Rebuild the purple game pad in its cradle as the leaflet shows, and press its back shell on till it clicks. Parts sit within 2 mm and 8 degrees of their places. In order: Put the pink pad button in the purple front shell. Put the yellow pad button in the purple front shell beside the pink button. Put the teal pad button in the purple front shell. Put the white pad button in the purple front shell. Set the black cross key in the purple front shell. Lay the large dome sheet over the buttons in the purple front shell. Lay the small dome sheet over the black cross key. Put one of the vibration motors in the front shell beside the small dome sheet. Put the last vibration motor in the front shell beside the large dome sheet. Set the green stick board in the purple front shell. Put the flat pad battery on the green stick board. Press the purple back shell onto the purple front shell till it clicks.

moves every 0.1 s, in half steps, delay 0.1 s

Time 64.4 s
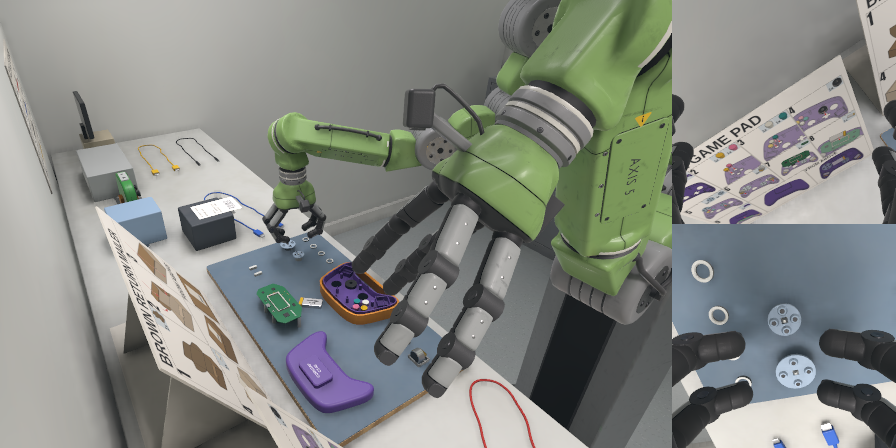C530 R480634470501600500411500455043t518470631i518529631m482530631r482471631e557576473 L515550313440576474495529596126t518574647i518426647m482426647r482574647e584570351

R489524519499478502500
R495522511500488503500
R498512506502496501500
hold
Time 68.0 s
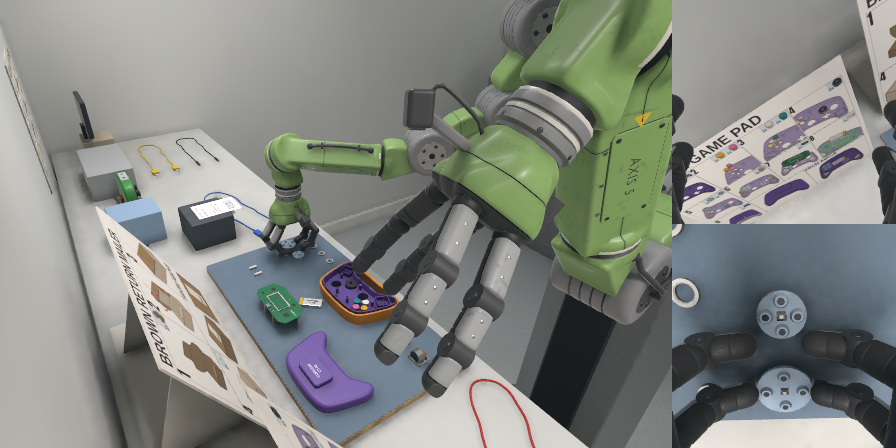C530 R478646473500600500416500446025t518477630i518518630m482525630r482475630e555580474 L515550313440576474495529596126t518574647i518426647m482426647r482574647e584570351

hold
hold
hold
hold
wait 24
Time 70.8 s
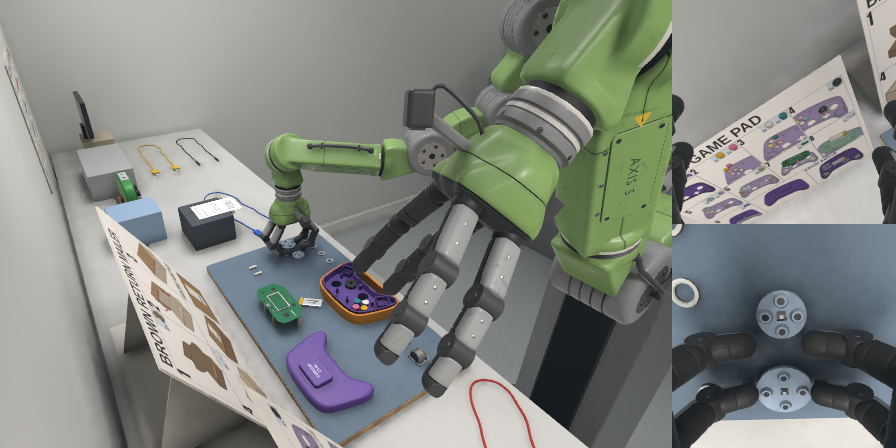C530 R478646473500600500416500446025t518477630i518518630m482525630r482475630e555580474 L515550313440576474495529596126t518574647i518426647m482426647r482574647e584570351

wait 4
R503492500
R503482500
R503468500
R504458498
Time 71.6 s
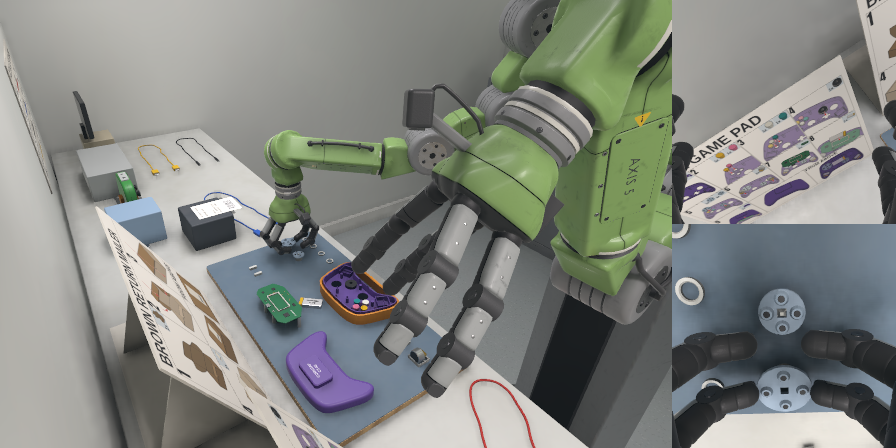C530 R478642472500600500416500446025t518477630i518518630m482525631r482475631e555579474 L515550313440576474495529596126t518574647i518426647m482426647r482574647e584570351

R509452491500506500500e502494497
R515450479500516500500
R526450457498532499500
R537454438498546499500
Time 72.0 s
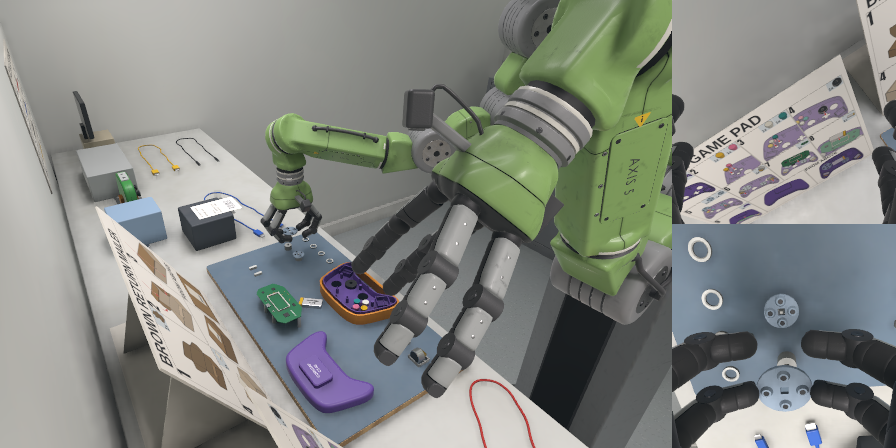C530 R482630466500600500408500461025t518477630i518518630m482525631r482475631e558577472 L515550313440576474495529596126t518574647i518426647m482426647r482574647e584570351

R546462423500558500500
R554472413500568500500
R556484410498570499500
R555496411498570499500
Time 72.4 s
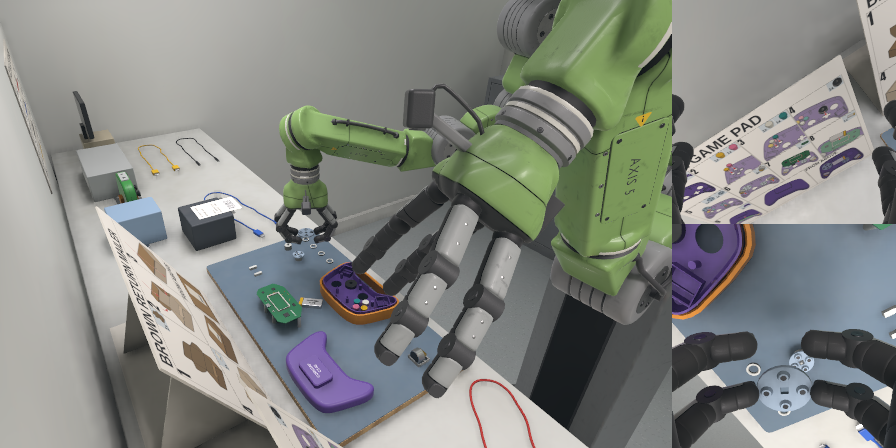C530 R491625449499600500400499502025t518477630i518518630m482525631r482475631e566574467 L515550313440576474495529596126t518574647i518426647m482426647r482574647e583570351

R555512414498570499500e529500477 Le500500500
R554522416498570499500e527504480
R556530417498570499500e526502482
R556534420498568499500e523504482
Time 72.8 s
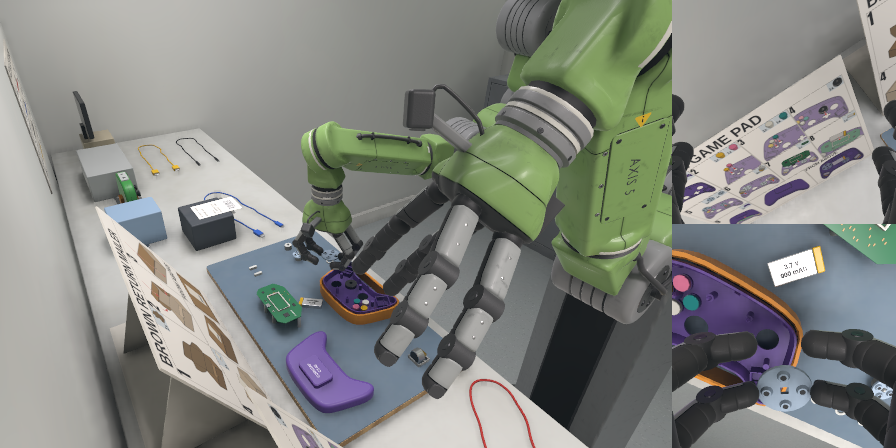C530 R503630431500600501415499552025t518477630i518518630m482525631r482475631e573574463 L515550313440576474495529596126t518574647i518426647m482426647r482574647e584569352

R553538427498564499500
R546536440497554500500
R532528459497538500500
R520520475498524499500
